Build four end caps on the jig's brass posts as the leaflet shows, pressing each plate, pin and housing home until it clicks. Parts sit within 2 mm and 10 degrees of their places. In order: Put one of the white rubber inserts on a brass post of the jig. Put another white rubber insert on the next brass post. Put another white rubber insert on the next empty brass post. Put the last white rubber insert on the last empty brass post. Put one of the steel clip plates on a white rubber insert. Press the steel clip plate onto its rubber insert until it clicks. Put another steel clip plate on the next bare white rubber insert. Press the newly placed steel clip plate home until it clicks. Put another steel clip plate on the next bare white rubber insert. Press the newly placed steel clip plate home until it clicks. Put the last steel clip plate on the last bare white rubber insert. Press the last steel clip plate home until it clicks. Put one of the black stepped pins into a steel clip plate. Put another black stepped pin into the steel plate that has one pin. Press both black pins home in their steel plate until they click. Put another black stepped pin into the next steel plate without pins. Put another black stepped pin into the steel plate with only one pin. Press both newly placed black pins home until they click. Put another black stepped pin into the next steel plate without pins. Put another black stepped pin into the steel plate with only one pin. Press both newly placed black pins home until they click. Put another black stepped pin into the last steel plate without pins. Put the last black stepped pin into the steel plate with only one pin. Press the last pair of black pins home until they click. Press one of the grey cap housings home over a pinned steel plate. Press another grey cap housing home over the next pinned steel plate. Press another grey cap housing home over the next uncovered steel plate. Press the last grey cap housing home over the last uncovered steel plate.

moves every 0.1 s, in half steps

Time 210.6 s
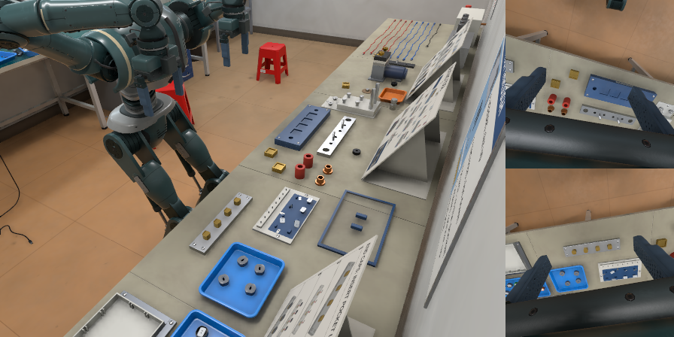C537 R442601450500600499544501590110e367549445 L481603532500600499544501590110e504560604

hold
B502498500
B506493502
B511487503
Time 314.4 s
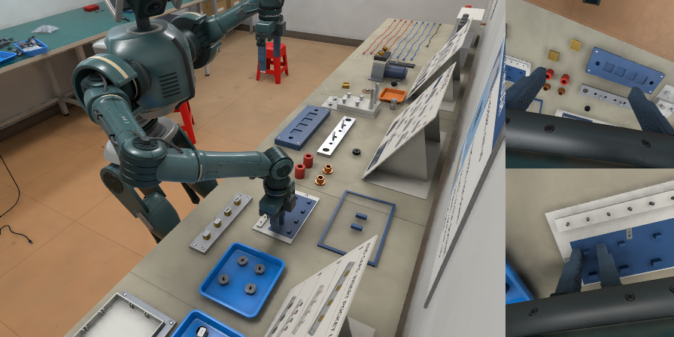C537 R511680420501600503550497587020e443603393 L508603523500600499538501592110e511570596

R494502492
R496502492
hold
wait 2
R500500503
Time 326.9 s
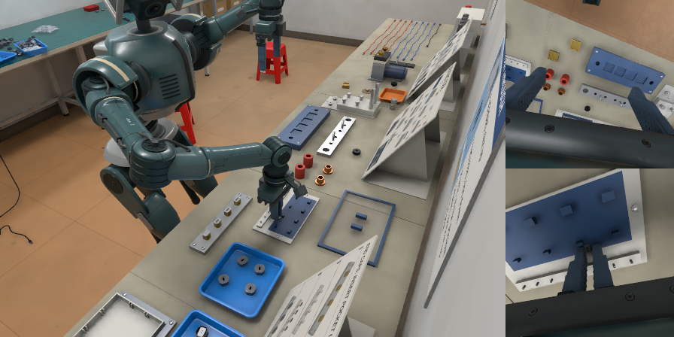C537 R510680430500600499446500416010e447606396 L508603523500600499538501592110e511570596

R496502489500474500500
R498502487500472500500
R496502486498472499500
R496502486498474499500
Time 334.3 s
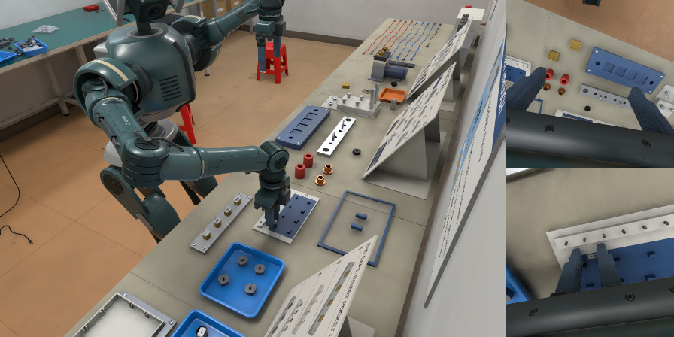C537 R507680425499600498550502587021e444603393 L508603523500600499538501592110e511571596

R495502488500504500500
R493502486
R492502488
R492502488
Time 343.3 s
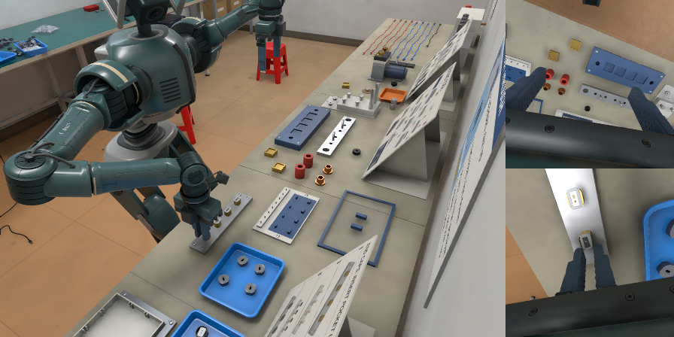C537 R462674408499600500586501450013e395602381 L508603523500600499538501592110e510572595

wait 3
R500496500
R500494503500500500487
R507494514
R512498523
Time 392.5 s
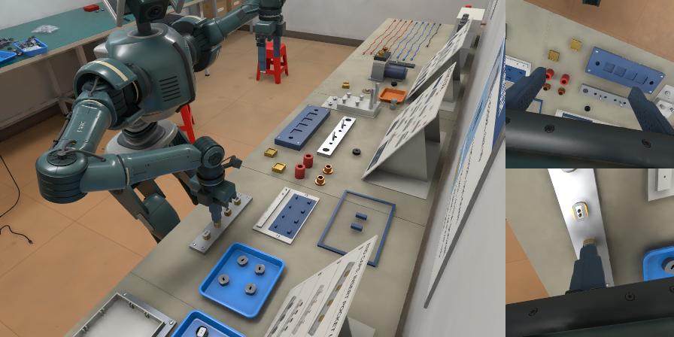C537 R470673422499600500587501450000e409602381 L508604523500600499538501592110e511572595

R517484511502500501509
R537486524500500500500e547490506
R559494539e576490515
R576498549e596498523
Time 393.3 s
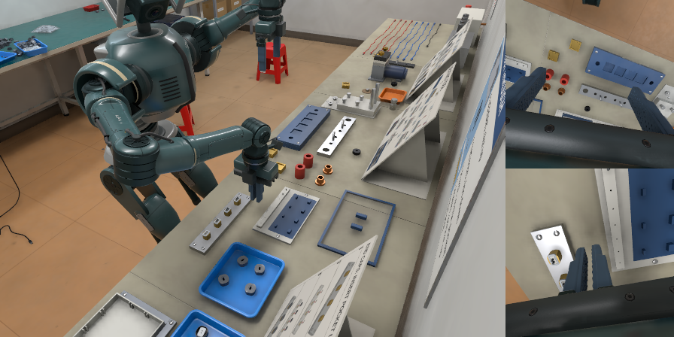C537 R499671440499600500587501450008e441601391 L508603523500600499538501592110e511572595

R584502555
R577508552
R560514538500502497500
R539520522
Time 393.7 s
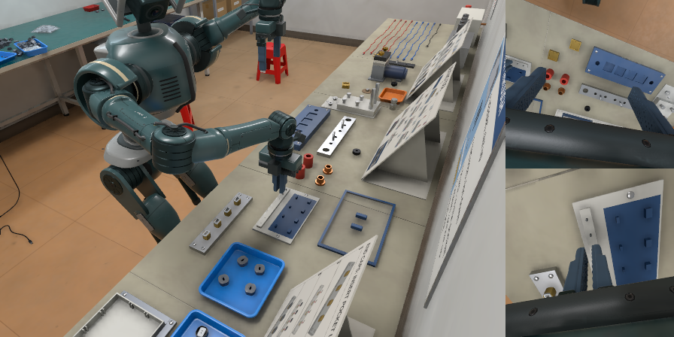C537 R514673450499600500586501449008e457603403 L508603523500600499538501592110e511572595

R516520509
R504514501500500500500
R500506500
hold
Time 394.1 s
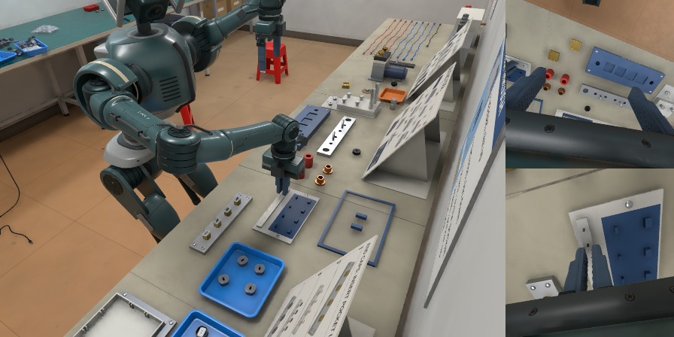C537 R516675450499600500586501449008e458604405 L508603523500600499538501592110e511572595

hold
hold
R500508500
R500514500
R500514500
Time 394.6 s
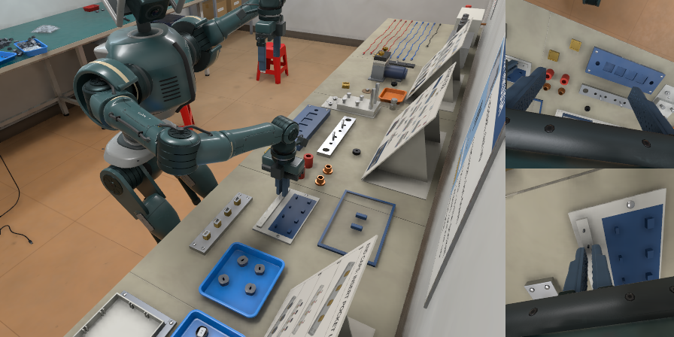C537 R515677450499600500586501449008e458605405 L508603523500600499538501592110e511572595

R500510500
hold
hold
hold
R500500500501498498497
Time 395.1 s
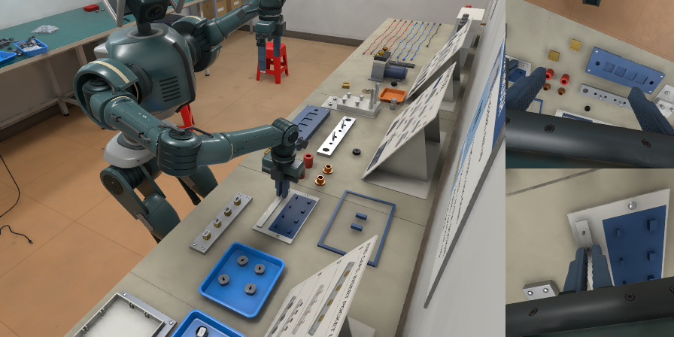C537 R515678450499600500586501449008e458606406 L508603523500600499538501592110e511572595

hold
R500500500500500500500
hold
hold
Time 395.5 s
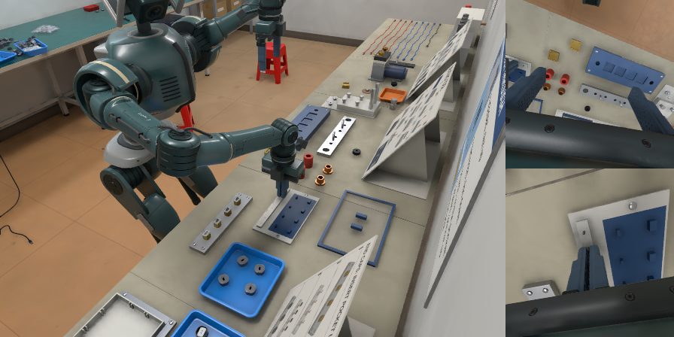C537 R515678450499600500587501450003e458606405 L508603523500600499538501592110e511572595

hold
R501492498500500500496
R500484497
R489474491
R474470481500500500508
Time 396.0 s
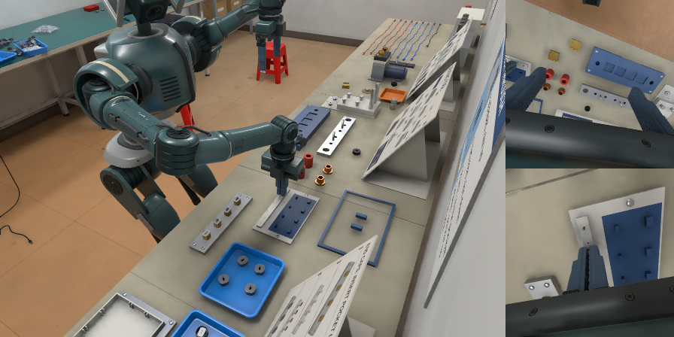C537 R515675449500600500587500450002e457604404 L508604523500600499538501592110e511572595

R451474461
R430484446
R420492437499500502508e421484441
R418494436e416486447
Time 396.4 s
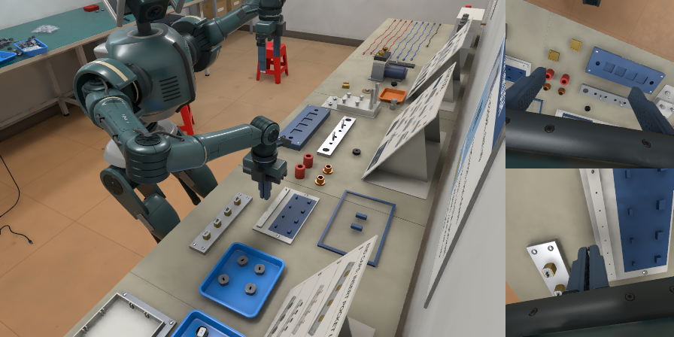C537 R501671439500600500587500450003e444601393 L508603523500600499538501592110e511572595

R419496434e411492451
R417500435e403496457
R418500436e399498464
R419496434
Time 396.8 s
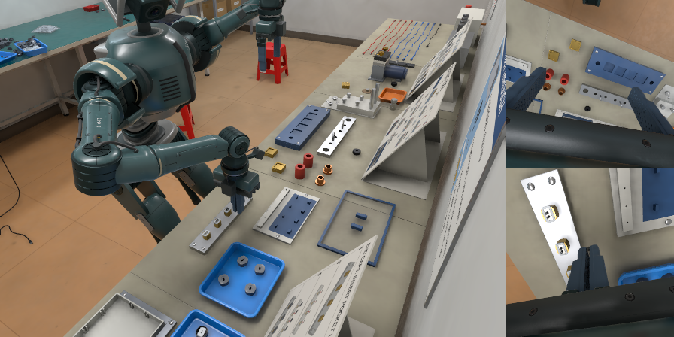C537 R483670425500600500587500450003e422600383 L508603523500600499538501592110e511572595

R421500436
R423500440
R438502453
R457504467
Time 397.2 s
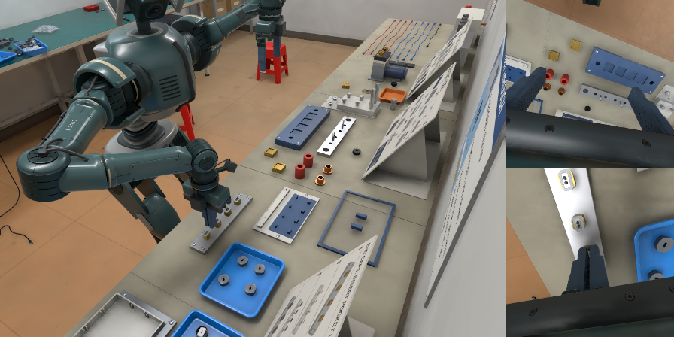C537 R466670412499600500587500450003e400600381 L508603523500600499538501592110e511572595

R480506483
R494508495
R500506500500502500500
hold
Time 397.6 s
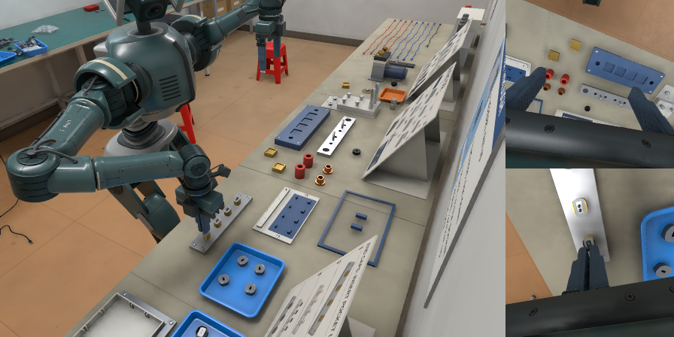C537 R463671410499600500586501450003e397600381 L508604523500600499538501592110e511572595

hold
R500506500500498500492
R501512498
R501512498
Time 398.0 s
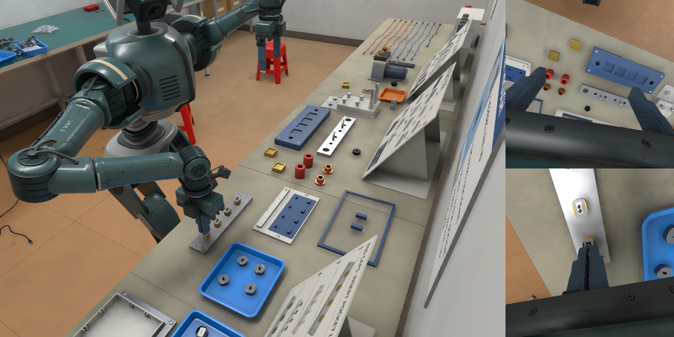C537 R463673410499600500587501450002e397601381 L508603523500600499538501592110e511572595

R500508500
R500508500
R500508500
R500508500
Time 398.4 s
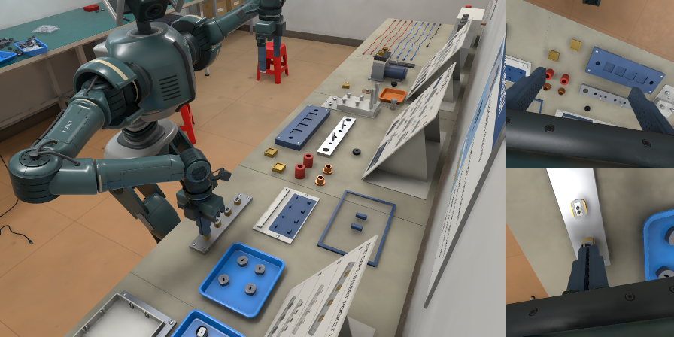C537 R463674410499600500587501450002e397601381 L508603523500600499538501592110e511571595

R500508500
hold
hold
R500504500
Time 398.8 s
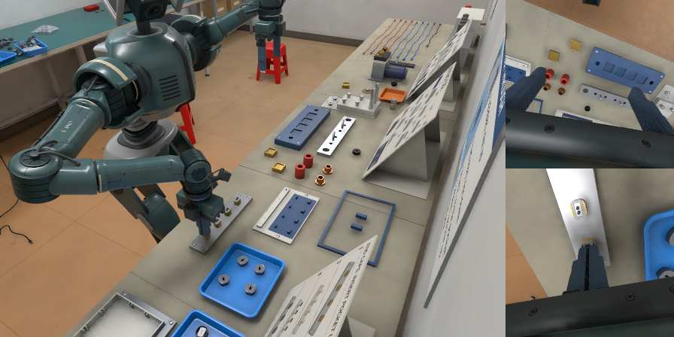C537 R463674410499600500587501450002e397601381 L508603523500600499538501592110e511571595

R500502500
hold
R500502500500500500510
R500502500500500500507
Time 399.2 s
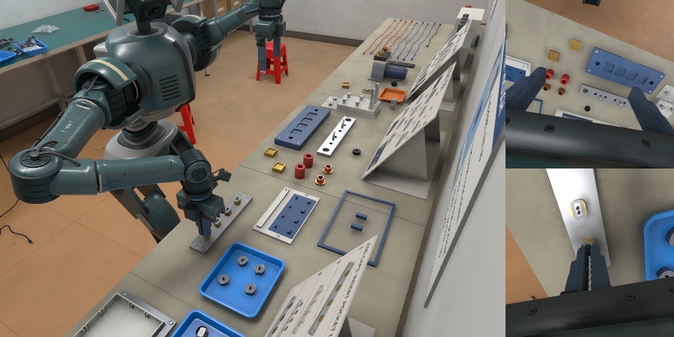C537 R463675410499600500587501450008e397601381 L508604523500600499538501592110e511572595

hold
hold
hold
hold
R500492500
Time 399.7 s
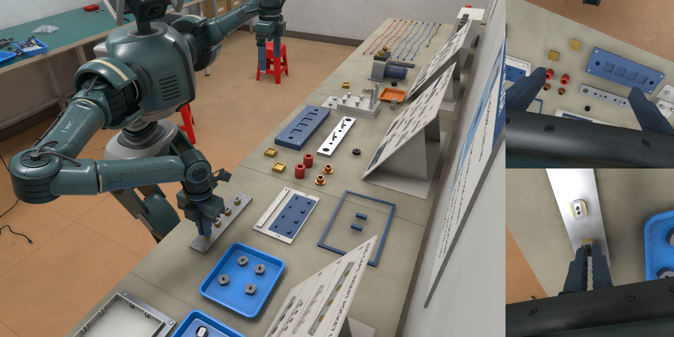C537 R463675410499600500587501450008e397601381 L508603523500600499538501592110e511572595

R503484503
R517482514
R535484530
R559490548e581494500
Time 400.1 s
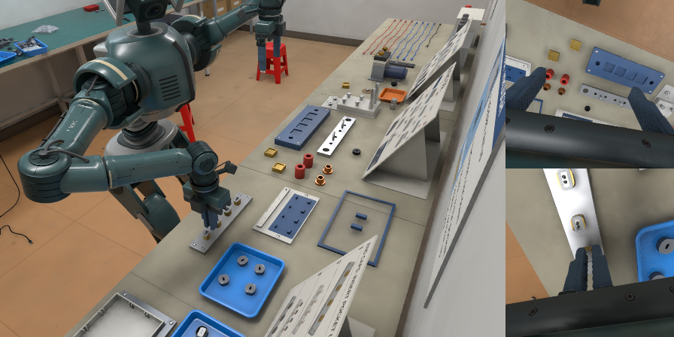C537 R469671414499600500587501450008e402601381 L508603523500600499538501592110e511571595

R575494563e606492511
R582496570e614496520
R584500571e610500528
R582502570e605502537
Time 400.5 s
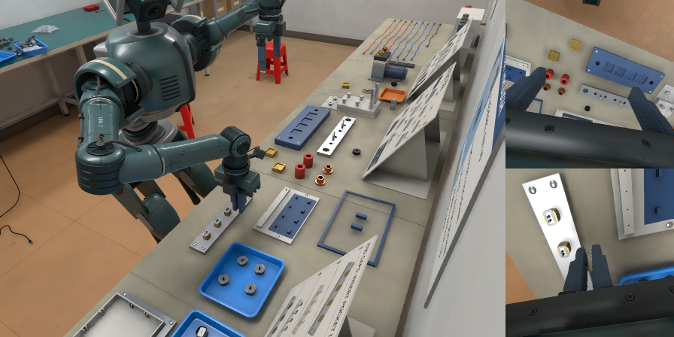C537 R487671430499600499587501450008e426600385 L508603523500600499538501592110e511571595

R582500570e602502544
R584500571
R582502570
R582504570501500498500
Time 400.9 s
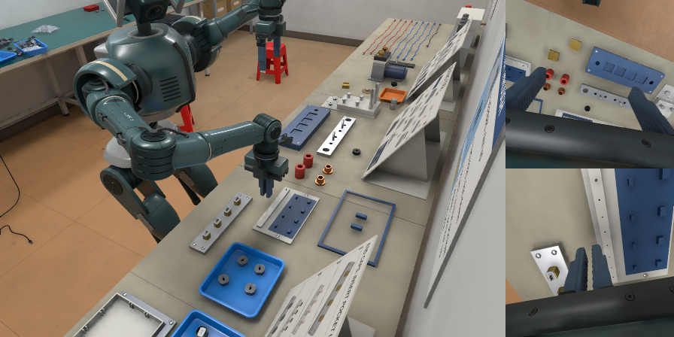C537 R506671445499600499587501450008e448601396 L508603523500600499538501592110e511572595

R578508566
R562514550
R541518532
R520518514
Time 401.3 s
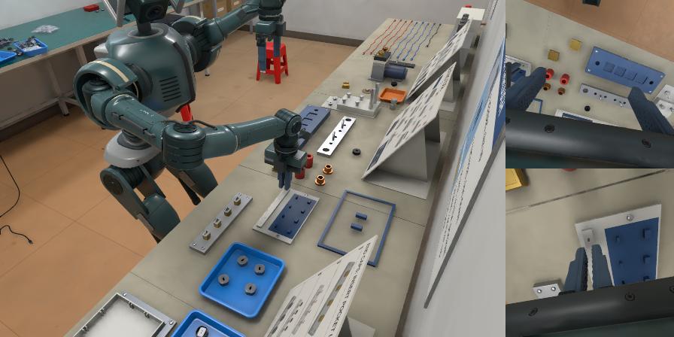C537 R518674455499600500587501450008e461604408 L508603523500600499538501592110e511572595

R506514502
hold
hold
hold
R499508502
